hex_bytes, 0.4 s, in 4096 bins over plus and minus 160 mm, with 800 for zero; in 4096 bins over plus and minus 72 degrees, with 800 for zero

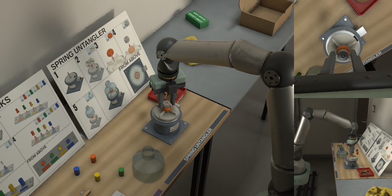R 67 1002 1066, 0 100 0, 93 0 36, 34. Camera 1125, 0 68 74, 100 0 0

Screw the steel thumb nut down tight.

8008008007FF7FF803FF5
